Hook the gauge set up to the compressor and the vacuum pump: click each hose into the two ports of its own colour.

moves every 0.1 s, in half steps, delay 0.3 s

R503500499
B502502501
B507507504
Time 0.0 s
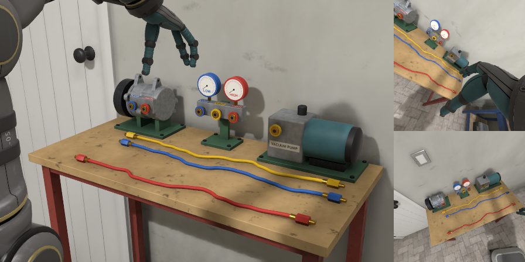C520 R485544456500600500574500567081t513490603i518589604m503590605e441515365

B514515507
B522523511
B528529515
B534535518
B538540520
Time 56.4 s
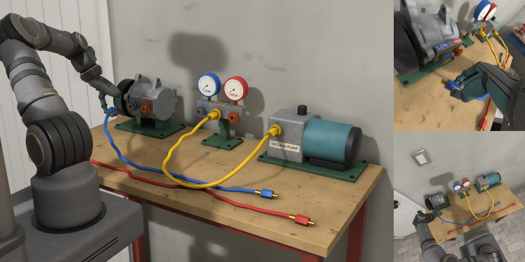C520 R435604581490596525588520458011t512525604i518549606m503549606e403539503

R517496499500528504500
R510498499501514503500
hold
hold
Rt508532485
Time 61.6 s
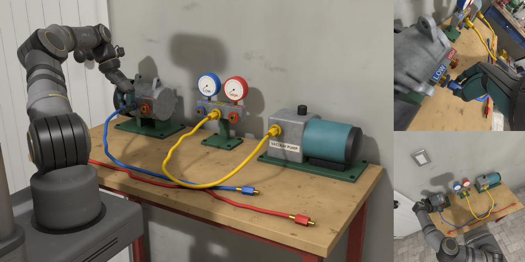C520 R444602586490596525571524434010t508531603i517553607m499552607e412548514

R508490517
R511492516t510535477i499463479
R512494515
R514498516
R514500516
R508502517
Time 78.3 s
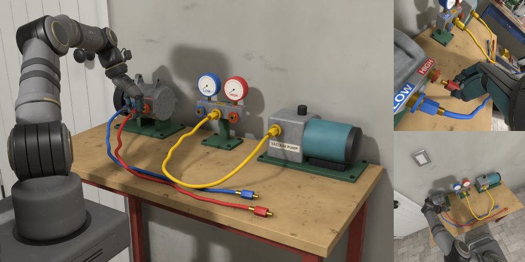C520 R452603574493595529570525433011t510526605i519549606m503551606e417538500

R501498498t507533485i498477489m500487494
hold
hold
hold
R501496498
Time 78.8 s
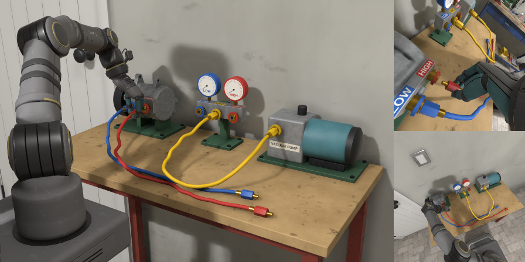C520 R452603574494595529569525432011t508526604i518548606m502550606e417539501

hold
hold
hold
R503500499501502506500
R504500500501504513500t510533484m501486493
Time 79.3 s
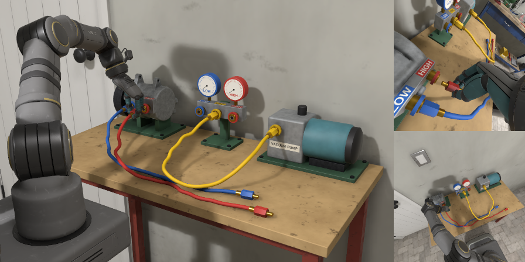C520 R452603574494595529569525432011t507526604i518548606m503550606e417539501

R507500500501506524500
R510500499503508533500
R510500499503510540500t508534485m503487494
R510500499503510540500
R508500498503510533500
R506500499502506523500
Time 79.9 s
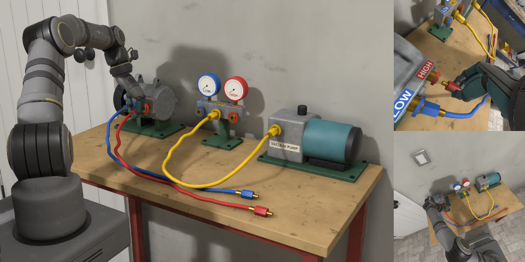C520 R452603574481593531562536430011t508526604i518548606m501550606e423539502

R504498498501504513500
hold
R501500498501500503500
hold
hold
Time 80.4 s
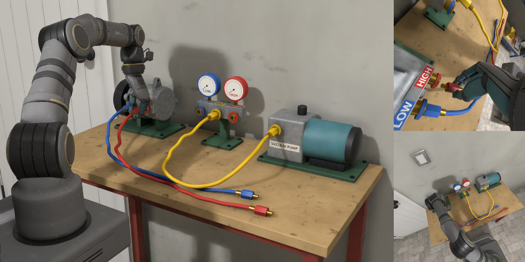C520 R453603574465587534550548428010t505526604i518547606m505551606e428540502

R503498499501502506500
R504500498504504509500
R504500498506508520500
R505502496508512529500
R507502497509514534500
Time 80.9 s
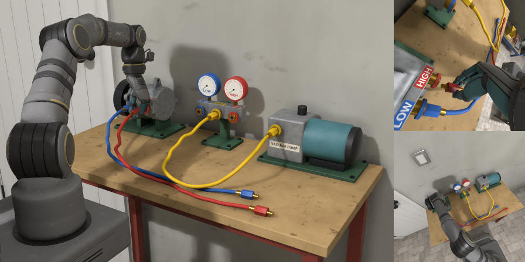C520 R453603574463586534549549428010t505526604i518547606m505551606e429540502

R505502496511514535500
R505502496509512530500
R502502497506508520500
hold
R503498499502502504500
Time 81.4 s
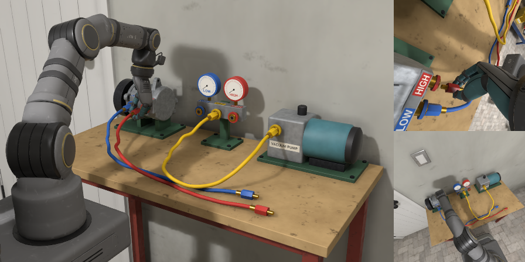C520 R453603574451576542532561428010t505526604i518547606m505551606e434539501

R501498498t513533485m499485493
hold
hold
hold
hold
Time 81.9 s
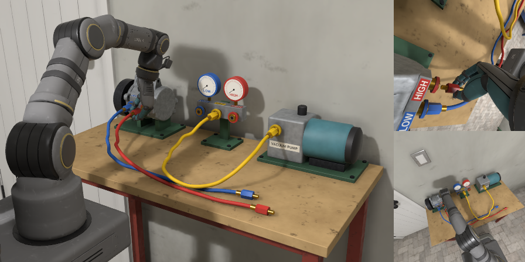C520 R453604574446570547523566429010t504526604i518547606m505551606e436539500

R503500499
R504500500
R507498504
R508498505
R509498508499502502500
R509500508501504503500
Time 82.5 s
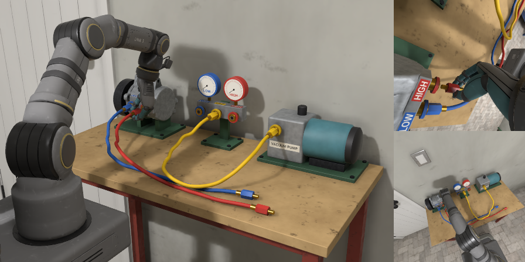C520 R454604574446570547524566429010t505526604i518547606m504551606e436539500

R508500510503504507500
R508500510505506508500
R506500509505506508500
R505500508504506505500
hold
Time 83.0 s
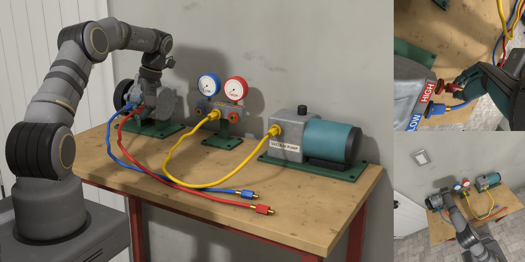C520 R455604576445568548520567429010t504527604i518547606m504551607e438542502

hold
hold
hold
R506498509t516541476i497473484m500481490
R507498514t516543474i497472483m500480489
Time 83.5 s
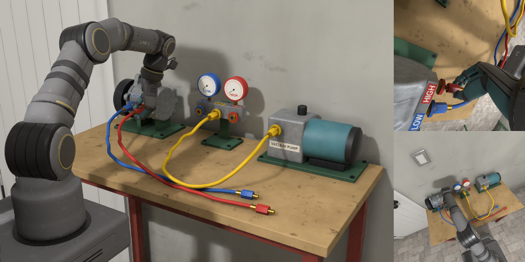C520 R455604576444566551517569429010t504527604i518547606m504551607e439542502

R510496518
R507494519i497471482m500479489
R508494521
R508494524t515540475m500479489
R510494525
R510494525
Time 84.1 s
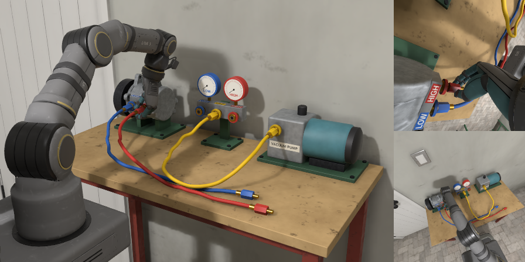C520 R456603578444566550517568429008t503531603i518549606m504554607e440544503

hold
hold
R505498510
R505500503
R504502498
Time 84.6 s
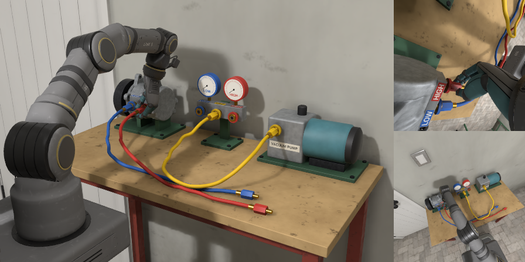C520 R456603580444566550516568428007t502534601i519552607m504557608e441547505

R503504492
R503504492
R503502492
Ri497470482m499478489
hold
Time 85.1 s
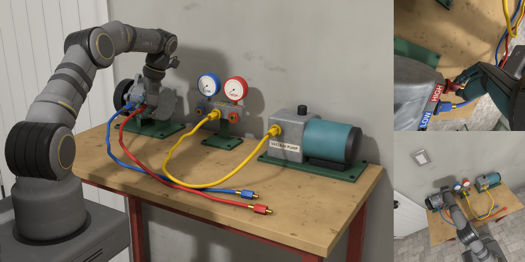C520 R456603579444566551516569429007t503532602i519549606m505555608e440544503

hold
R501498498500500500500
hold
hold
hold
R501498498500500500500
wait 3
Rt511529486i497479490m498485494
Rt503509498i499494498m499495499
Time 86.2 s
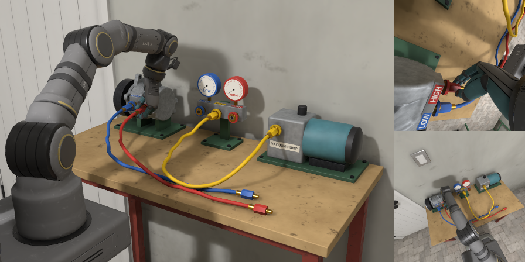C520 R456604579444566551516569429008t502531603i520549606m504554608e440544503

Rt500499500i500501500m501500500
Rt500499500i499502500m501501500
Rt501499499i500502499m501502499
Rt501499499i500502499m500502499
Rt503495500i499507499m500505498
Rt507488501i499512499m499508498
Rt508489502i499509500m498505499
Rt507494502i499504500m498501499
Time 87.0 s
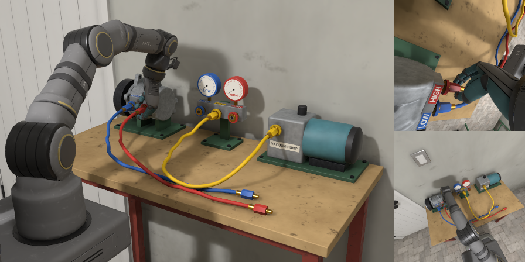C520 R456604579444566551516569429015t503527602i519553606m506557607e440544503

hold
R502500497
R500498496501498498500
R500490493t501500500
R498480489500500500500
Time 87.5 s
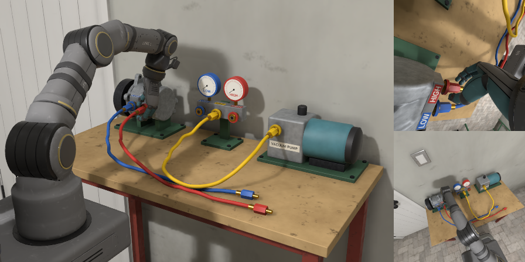C520 R456604579445566551516569429031t511518604i518561605m504561605e440544503

R501468479497504501500
R511460464492506497500
R528464442484512495500
R547472423477518492500
R564484403469524492500
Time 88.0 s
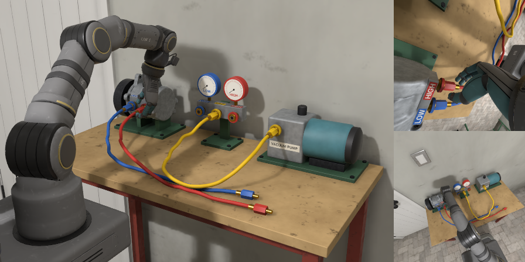C520 R457599575446567551516568428030t512518605i518561605m504561605e439540500

R574492391464528489500
R577498383464530486500
R575500382464530486500
R574502381465530485500
R573504378465530485500
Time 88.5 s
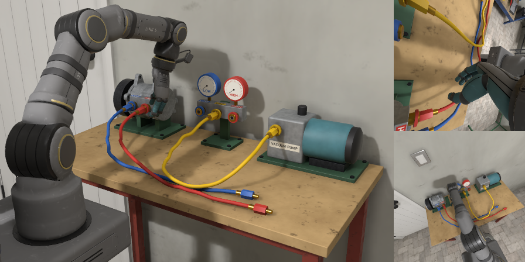C520 R469596557458579544507552415030t512518605i518561605m504561605e439534495

R573504378466530483500
R571506377466530483500
R570508379466530483500
R570510379466530483500
R569514381467528481500
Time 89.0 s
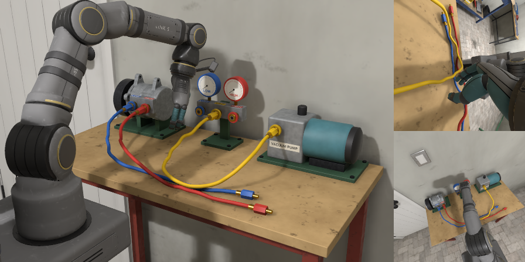C520 R487597527479594528489526404030t512518605i518561605m504561605e440529489

R569520381467528481500
R570526383469528482500
R573532385469526482500
R572538392471524482500
R570544398473524483500
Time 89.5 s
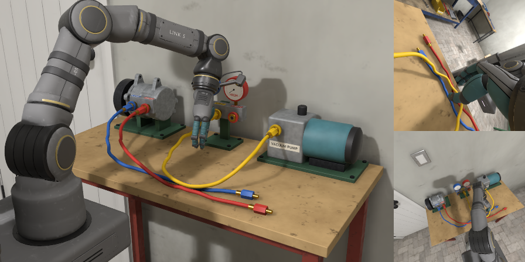C520 R502600503494599509471507404030t512518605i518561605m504561605e443530488

R566548407475522484500
R564550418478520486500
R555546433481516488500
R545540448486512489500
R530528464491508492500
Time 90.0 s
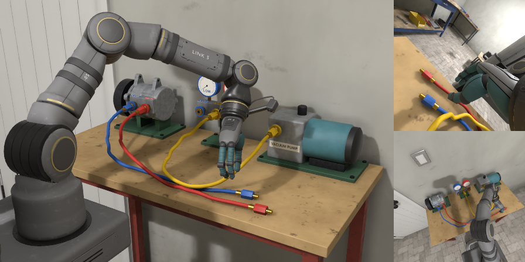C520 R519610477507599486452491413030t512518605i518561605m504561605e454539492

R518518479494504494500
R509508489497502498500
hold
hold
hold
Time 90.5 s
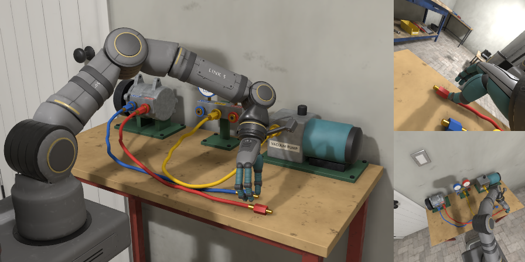C520 R526617469512597478446488417030t512518605i518561605m504561605e460546494

hold
hold
R499500502
hold
R501500503
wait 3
R502504501500504500500
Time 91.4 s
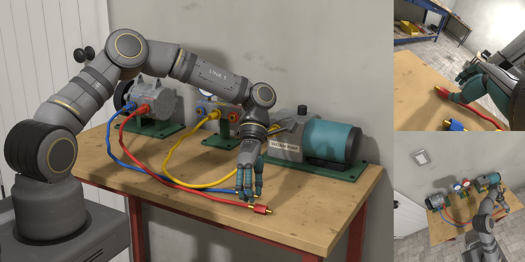C520 R526617469512597478446488417030t512518605i518561605m504561605e460546494

R504510500500506500500
R506518502500508500500
R508526503501510498500
R506530502501508498500
R504532500500506500500
R503524499
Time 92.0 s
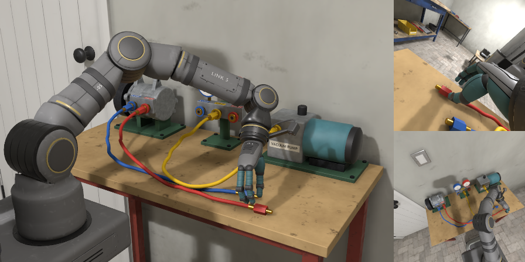C520 R527619470511597478443488419030t512518605i518561605m504561605e463549494

R502516501
hold
R500502500
hold
hold
